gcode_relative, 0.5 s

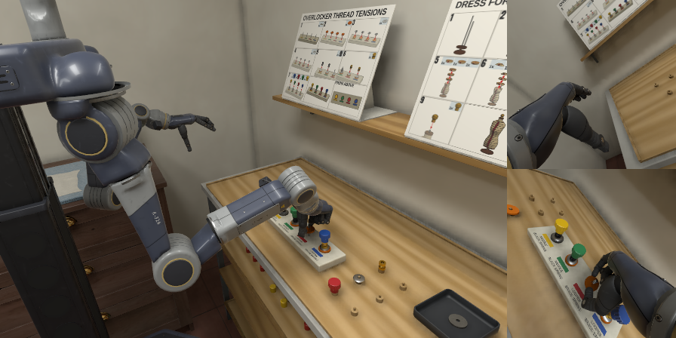R 521 -176 49, -2 8 -100, 87 50 2, 14, tips 17 26 107, 17 66 108, 7 45 63, -10 43 56, -22 42 51. L 399 351 201, 50 0 -87, -87 0 -50, 96, tips 15 12 123, 21 -106 124, 4 -106 125, -13 -107 122, -28 -104 102. Base. Camera 93 -819 589, 36 84 -41, 90 -43 -8

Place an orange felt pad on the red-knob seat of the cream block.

T1 G91 G1 X-0.1 Y-0.2 Z-17.1 A0.0 B0.0 C0.0 S0.0
